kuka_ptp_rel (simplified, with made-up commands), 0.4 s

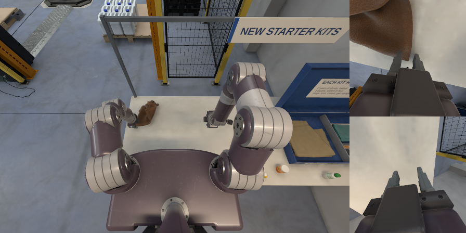R joints 4 27 57 101 0 -30 -94, 398 -213 1041, 42 -3 -91, 91 0 42, 50. L joints 17 85 37 39 9 13 -116, 463 306 825, 11 0 -99, -99 0 -11, 32. Torso joints 971. Base. Head 0 62. Camera 8 1 1828, 47 0 -88, 0 -100 0

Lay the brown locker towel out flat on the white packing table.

L: PTP_REL {A1 -0.09, A2 2.31, A3 -1.32, A4 -1.45, A5 -0.35, A6 0.46, A7 0.44}
